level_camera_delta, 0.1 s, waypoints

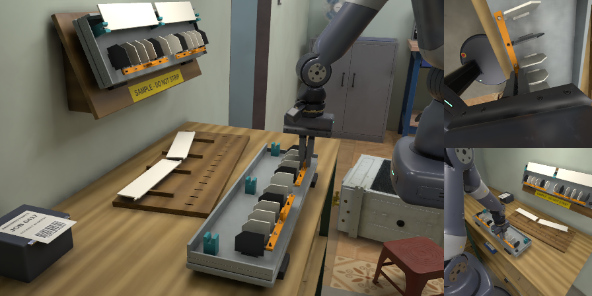R 211 383 964, 0 100 0, -94 0 33, 5. Base. Camera 467, 1 34 94, 100 -2 0

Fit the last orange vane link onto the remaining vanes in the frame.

R499497500501499499544 B500500500
